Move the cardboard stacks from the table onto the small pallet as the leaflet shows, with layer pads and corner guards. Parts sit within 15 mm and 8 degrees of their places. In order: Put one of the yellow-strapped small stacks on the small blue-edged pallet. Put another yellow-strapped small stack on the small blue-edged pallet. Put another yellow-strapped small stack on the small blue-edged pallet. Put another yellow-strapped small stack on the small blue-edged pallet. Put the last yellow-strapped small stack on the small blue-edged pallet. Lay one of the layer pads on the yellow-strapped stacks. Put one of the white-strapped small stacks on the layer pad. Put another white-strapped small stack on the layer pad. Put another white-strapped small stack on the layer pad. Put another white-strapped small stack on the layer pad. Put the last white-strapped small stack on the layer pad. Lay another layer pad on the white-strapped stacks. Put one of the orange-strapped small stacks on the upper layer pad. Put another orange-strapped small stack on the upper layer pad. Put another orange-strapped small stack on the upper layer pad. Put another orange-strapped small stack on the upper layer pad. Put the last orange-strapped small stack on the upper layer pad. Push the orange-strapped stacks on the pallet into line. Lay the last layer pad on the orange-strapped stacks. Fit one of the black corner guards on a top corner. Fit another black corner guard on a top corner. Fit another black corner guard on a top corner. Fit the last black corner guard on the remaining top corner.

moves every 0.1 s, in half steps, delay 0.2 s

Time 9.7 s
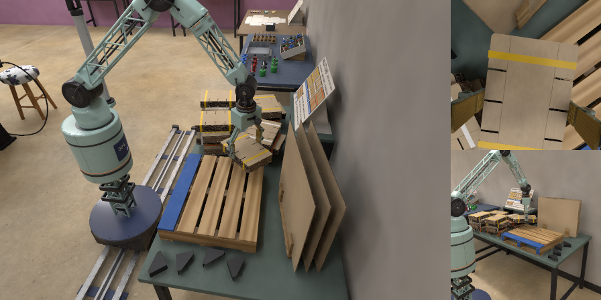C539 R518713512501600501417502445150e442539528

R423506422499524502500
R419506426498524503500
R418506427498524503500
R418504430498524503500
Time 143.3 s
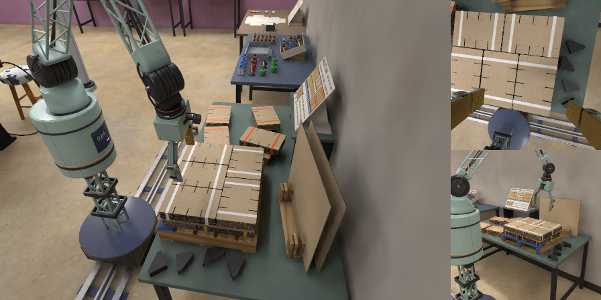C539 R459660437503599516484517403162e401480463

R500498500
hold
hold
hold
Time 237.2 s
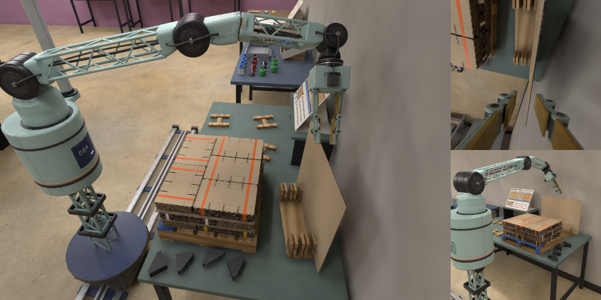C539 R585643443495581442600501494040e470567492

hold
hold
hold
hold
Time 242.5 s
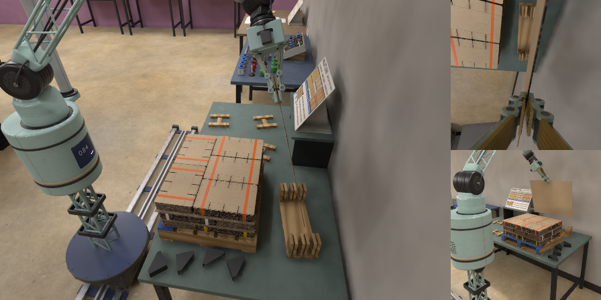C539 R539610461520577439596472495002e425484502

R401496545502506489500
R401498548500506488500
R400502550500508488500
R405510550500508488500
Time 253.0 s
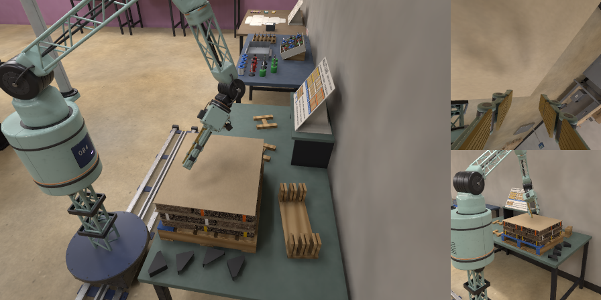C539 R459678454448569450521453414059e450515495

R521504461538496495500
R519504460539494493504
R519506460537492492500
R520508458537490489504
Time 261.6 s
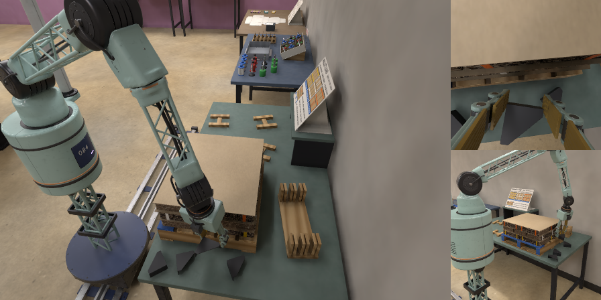C539 R482721397510598518591499458071e434533409

R508394502501526503500
R519406523501526503500
R528426542501526503500
R539454563502528501500
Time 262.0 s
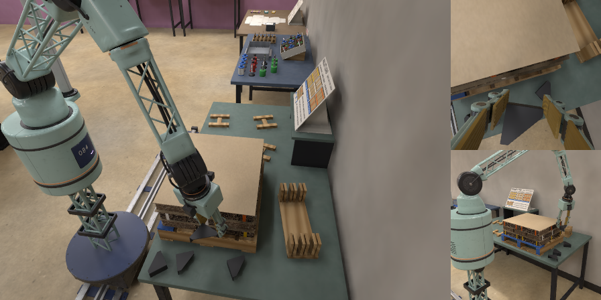C539 R483698396513598516581499441071e425514413

R549472583502530501500
R551486594502530501500
R552494596501526498500
R552500596501522498500
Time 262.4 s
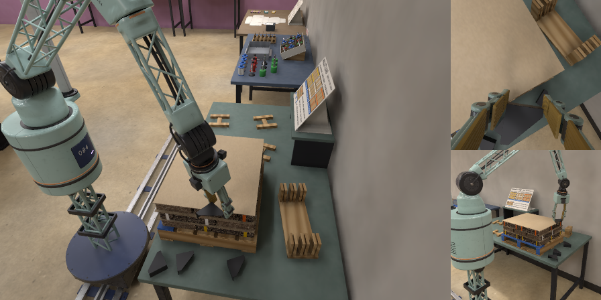C539 R492689410515598513566500425071e426505426

R552500596501522498500
R554502597503522499500
R553500599503522499500
R552500596501522498500
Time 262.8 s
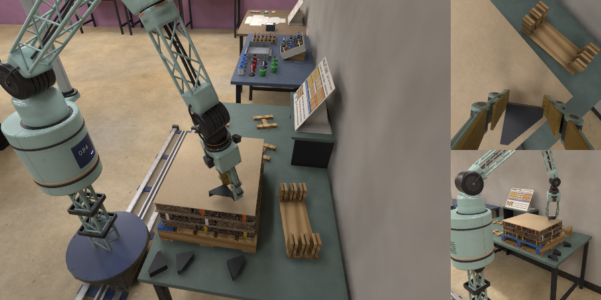C539 R502689431517598510552500414071e432503442

R552500596502522497500
R554500597502522497500
R554498597501522498500
R551498598501522498500
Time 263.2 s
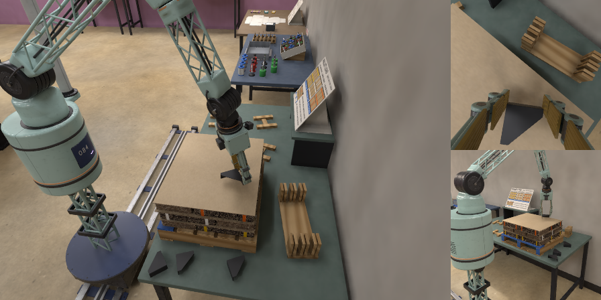C539 R513689452519598507536500407071e438504458

R551500598501522498500
R551500598501524498500
R554500597501524498500
R554500597501522498500
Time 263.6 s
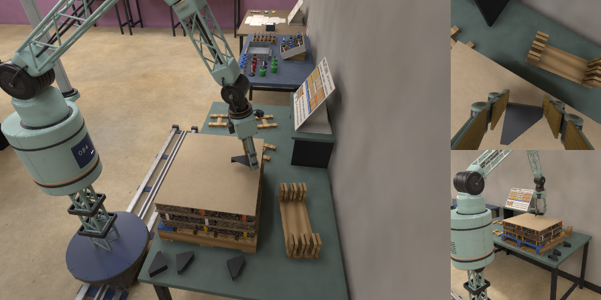C539 R524689473520598504520500402071e443507475

R552500596502522497500
R553502599502522497500
R551502598501522498500
R549502594499522497500
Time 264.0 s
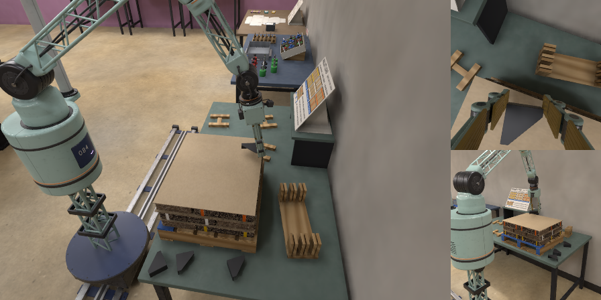C539 R535689494520598500502500400071e447511491

R546500586500520496500
R536500568500516496500
R526500546502510497500
R513500524
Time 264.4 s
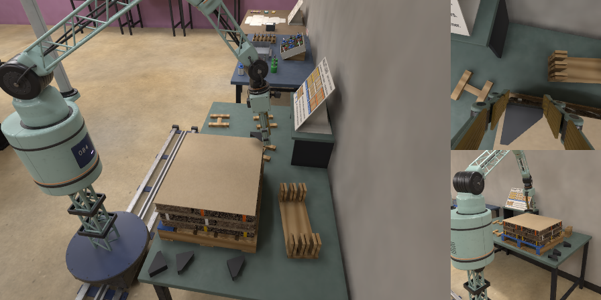C539 R545689513520598496486499401071e450517506

R504498509503502499500
hold
hold
hold
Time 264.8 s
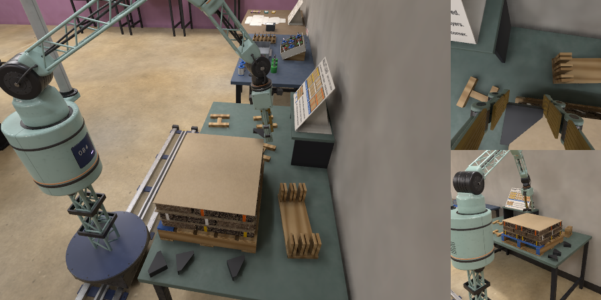C539 R548689518520598496482500402071e451520511

R499512497
R499524497500498500500
R499540497
R499544497499498497500
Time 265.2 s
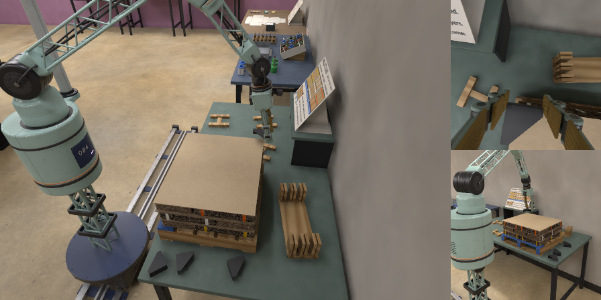C539 R547691518520598496483500402071e451520510

R496538495
R491524492
R488514493
R491510495
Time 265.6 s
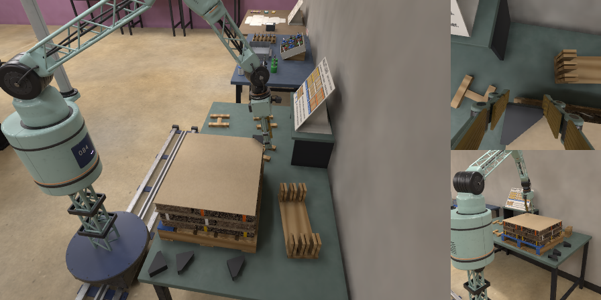C539 R547699517521598496484500401071e454525510

hold
R499502497499500502517
hold
R500500500
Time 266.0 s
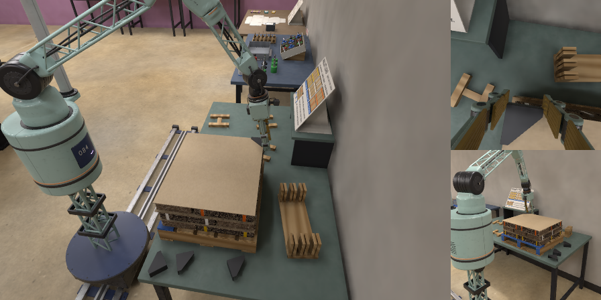C539 R545701516521598496484500401071e455526510

hold
hold
hold
R502490501503500511500
R505478503504500521500
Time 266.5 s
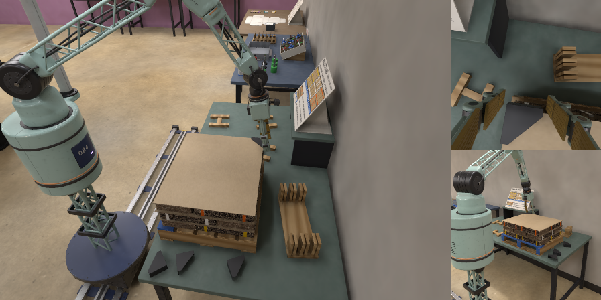C539 R545701516521598496484500401089e455526510

R509470505504500528500
R504468505506500529500
R492470493505500519500
R479478473503498507500
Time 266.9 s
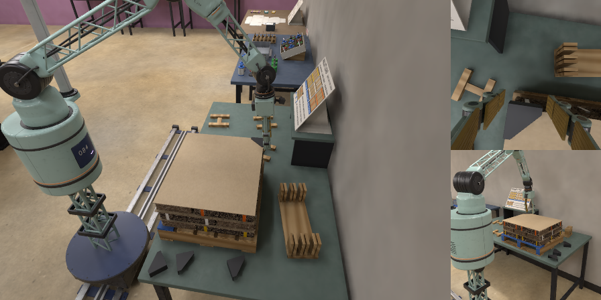C539 R546697516509600498484499401089e456529509

R457484451502496501500
R442492430502494501500
R433498418502494501500
R429498416499494502500
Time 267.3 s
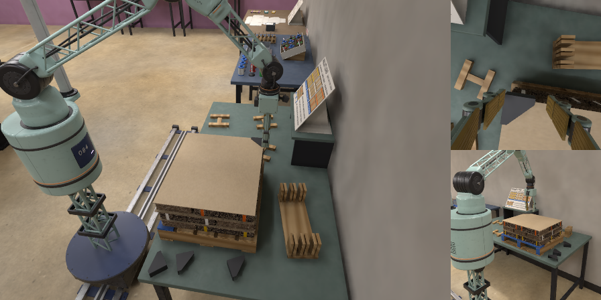C539 R542692511501600499486500401089e455526504

R431500417499494502500
R431502417498494503500
R429498416500496504500
R429498416500496504500
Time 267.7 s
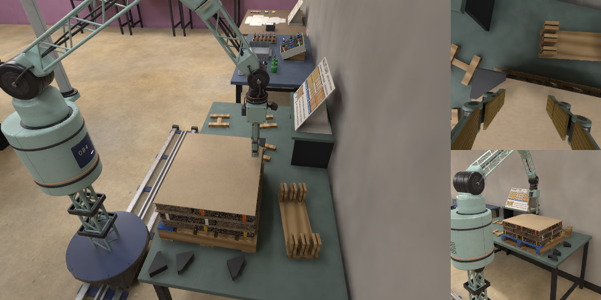C539 R527692493502600500490500400089e450516492

R430500414498494503500
R430500414498494503500
R429500416498494503500
R429500416498494503500
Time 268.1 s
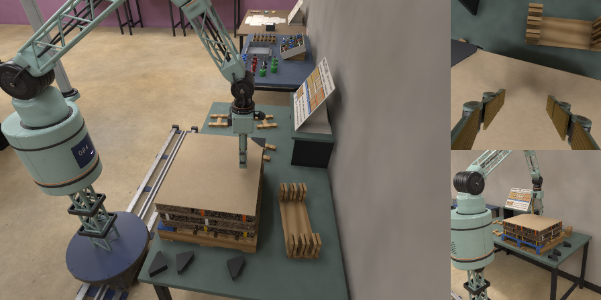C539 R512692475502600501494501400089e445509480

R429502416498496503500
R430500414498496503500
R429500416498494503500
R431500417498494503500
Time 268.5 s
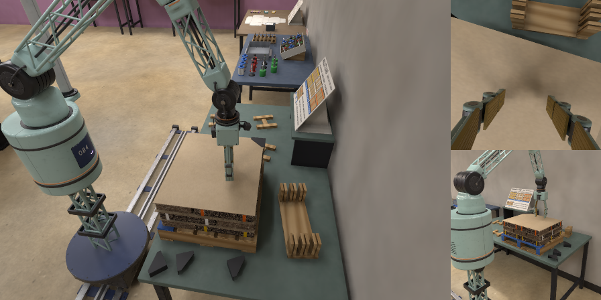C539 R497692457502600501498501400089e440504467

R432500415498496503500
R429500416498496503500
R429500416498494503500
R431500417499494502500
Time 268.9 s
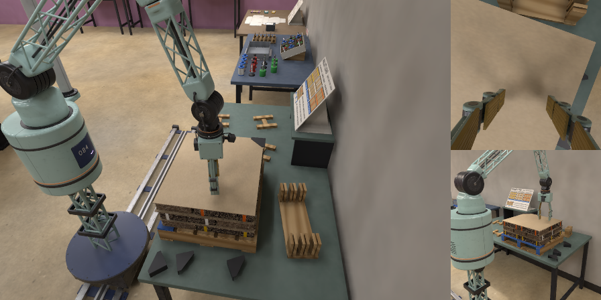C539 R483692438501600501503501400089e434500453

R429500416499494502500
R429500416496494502500
R431502417496496502500
R431506417498496503500
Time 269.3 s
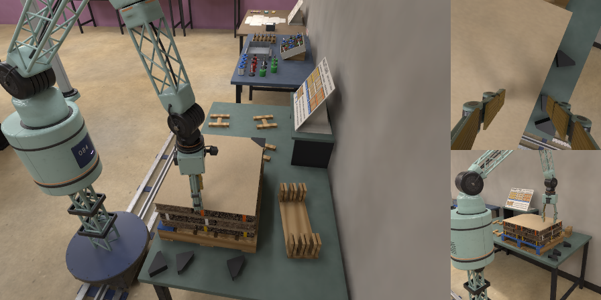C539 R468692420502600501507501400089e426498438

R431518417498492503500
R437534423498492503500
R447558433496492502500
R457580447497494501500
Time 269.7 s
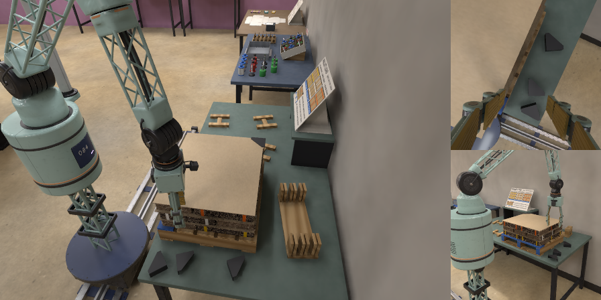C539 R453693402501600501512501401089e418498423

R474598466497496501500
R486604480497494501500
R494608494496494502500
R498610499496494500500
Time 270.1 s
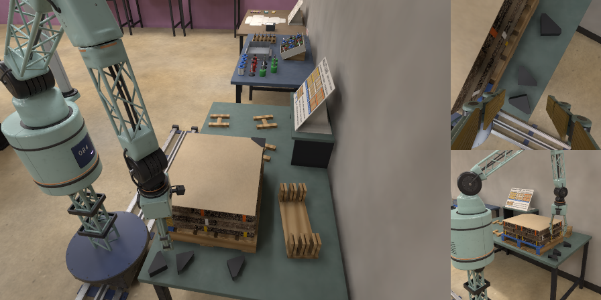C539 R444709390501600501517501401089e419511408

R502604501497496498500
R502590501498496499500
R502564501
R502540501497498498500
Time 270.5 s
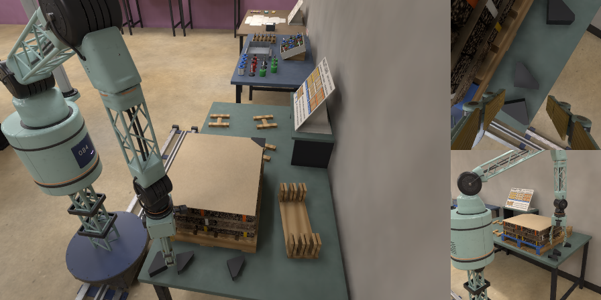C539 R443732389500600501521501402089e427531401

R499518502
hold
hold
R500498500500500500500
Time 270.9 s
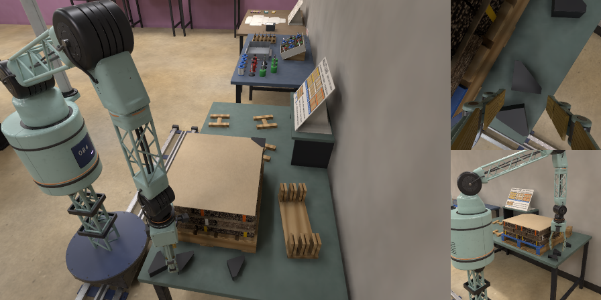C539 R443742390500600500522500403089e431540399

hold
R500502500
R500512500
R498526499
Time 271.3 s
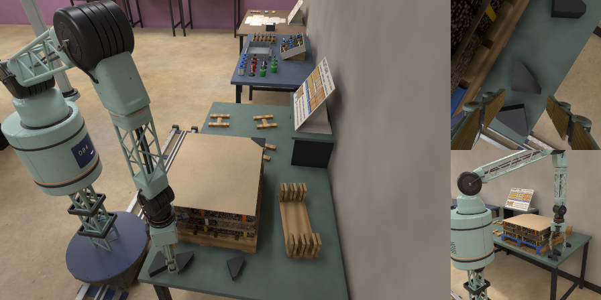C539 R443742390500600500523500403089e431540399

R498540499
R497548501500498500500
R500544500
R500532500
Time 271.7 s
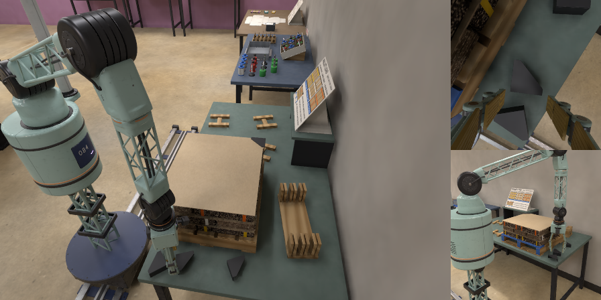C539 R443747389500600500523500403089e432545398

R500514500
hold
R500500500
hold
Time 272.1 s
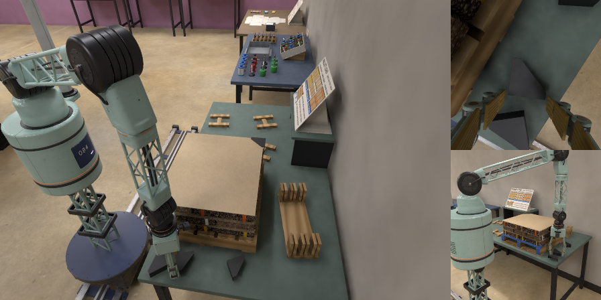C539 R443754390500600500523500403089e434552396

R500500500500500500476
hold
hold
hold
hold
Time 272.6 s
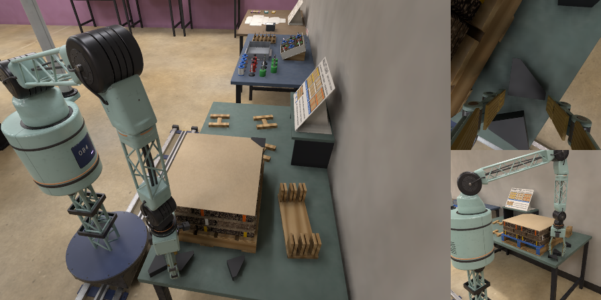C539 R443754390500600500523500403088e434552396

hold
R500498500
R500488500
R500472500500498500490
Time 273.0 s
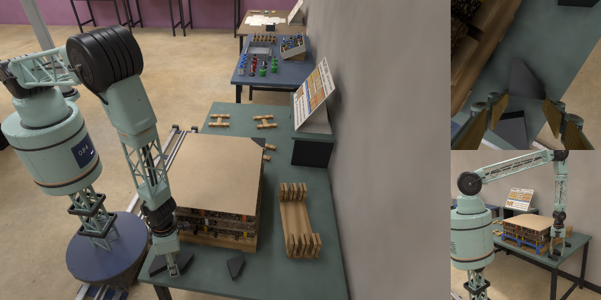C539 R443754390500600500523500403072e434552396

R500446500500490500500
R499422502500480500500
R499404502502472501500
R500396500502466504500
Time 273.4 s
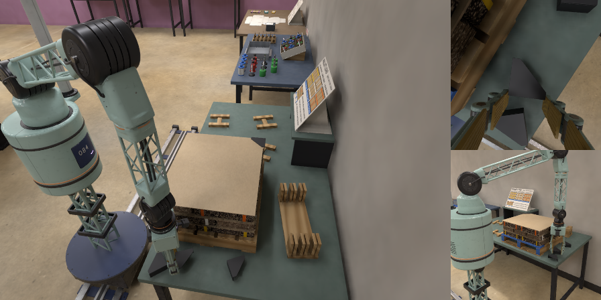C539 R443748389501600499526499404072e432546397

R501394498502464504500
R500394500501462503500
R499396502502462501500
R498402503502462501500
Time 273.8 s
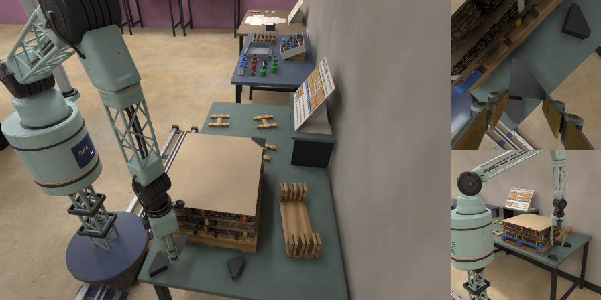C539 R443726390501600499548499413072e425525403

R496412507503464502500
R494424515502464504500
R488434523501464503500
R485440533501466503500
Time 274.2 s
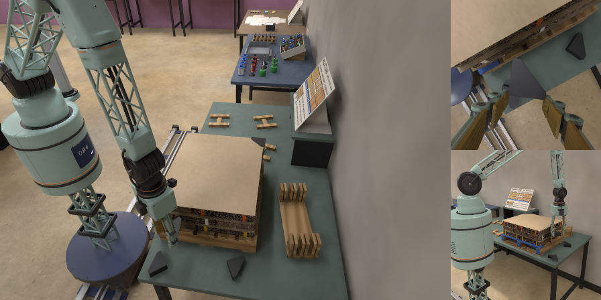C539 R442705390501600499571499429072e416506410

R475444550502466501500
R468450565502464501500
R463464573502466501500
R461480572502468504500
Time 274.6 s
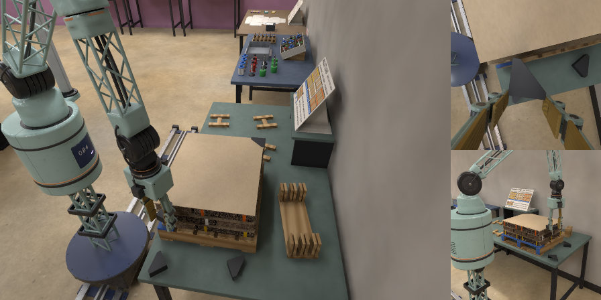C539 R438692398501600499587499450072e410494418

R468498562502470504500
R476508548502476504500
R485518528503482502500
R492524514503488502500
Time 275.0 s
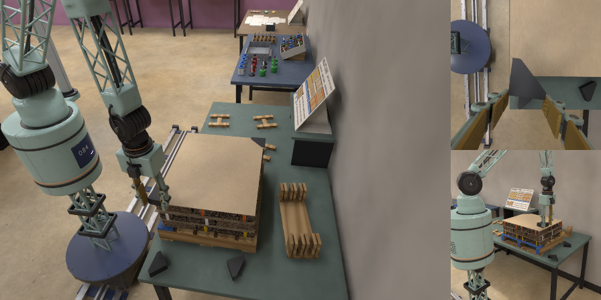C539 R430686412501600499596499473072e409487427

R497516505
hold
R500498500
hold
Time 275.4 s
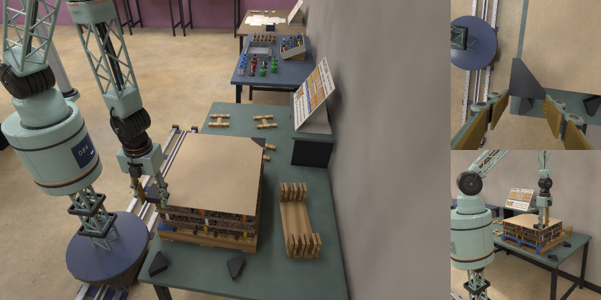C539 R428690417500600500598500483072e412489427

hold
hold
R500510500
R501524498
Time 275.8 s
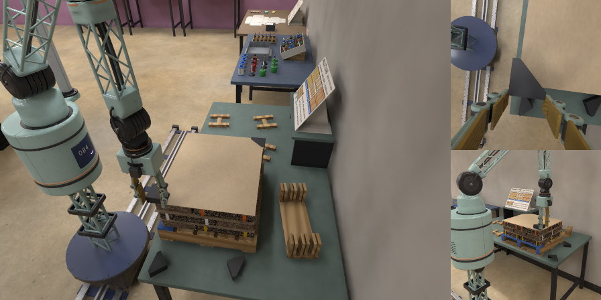C539 R428690417500600500598500482072e412489427

R503536499498498499500
R503542502
R507534504
R509524505
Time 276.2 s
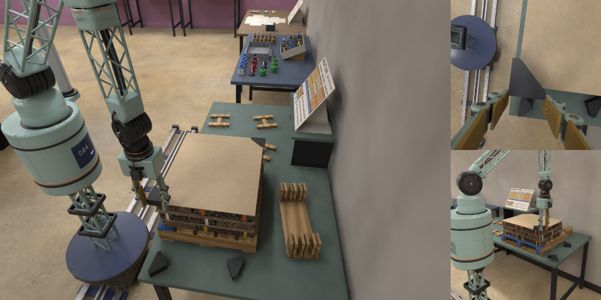C539 R428695416500600500599500483072e415493425

R508514507
R506510506
R505506503
R502502501500500500517
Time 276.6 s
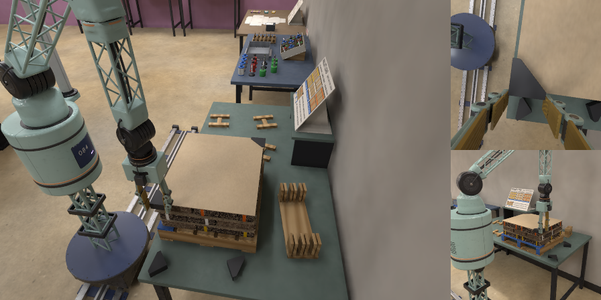C539 R430700418500600500599500483072e419498424

hold
hold
hold
hold
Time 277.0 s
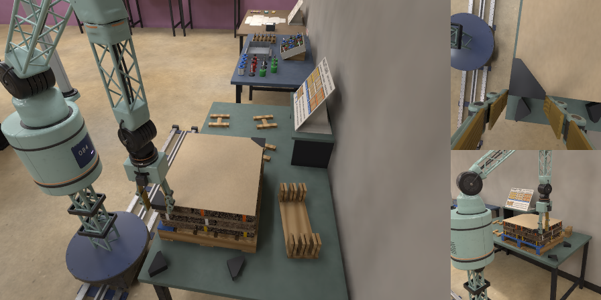C539 R431701418500600500599500483084e420499425

hold
R497486498
R493474496
R491464492500504500500
R494466487500508500500
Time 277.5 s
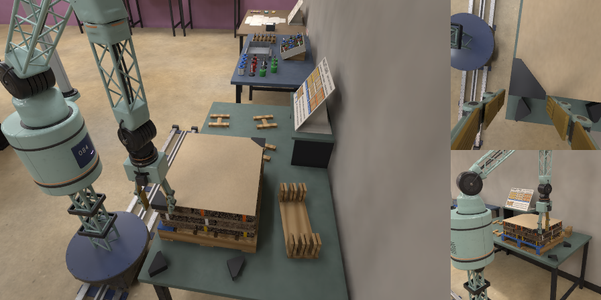C539 R431700418500600500599500483089e419498425

R501484475502516501500
R507508460502522501500
R511536446500530500500
R513554440500534500500
